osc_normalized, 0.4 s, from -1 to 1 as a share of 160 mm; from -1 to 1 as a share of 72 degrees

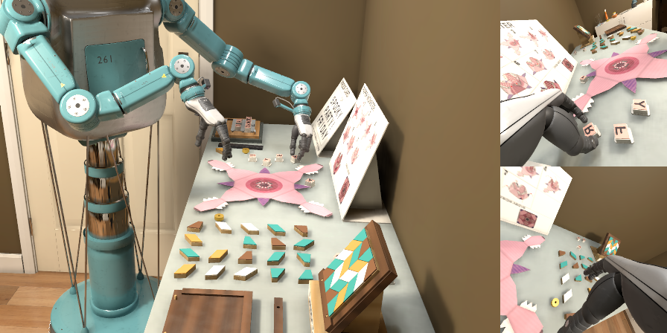R 478 51 197, 0 0 -100, 100 0 0, 96, tips 15 -12 123, 21 106 124, 4 106 125. L 373 527 29, -8 -24 -97, -94 33 0, 17, tips 15 -24 124, 15 -69 125, 7 -43 74. Base. Camera 1551 -892 733, -65 66 -38, 70 71 3

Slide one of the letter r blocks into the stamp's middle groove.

[0.000, 0.000, 0.000, 0.000, 0.000, 0.000, -1.00, 0.000, 0.000, 0.000, 0.000, 0.000, 0.000, 0.000, 0.000, 0.000, 0.001, -0.002, -0.056, 0.000, 0.000, 0.000, 0.80, 0.001, -0.017, -0.005, 0.000, 0.006, 0.003, 0.000, 0.000, 0.000, 0.000, 0.000, 0.000]
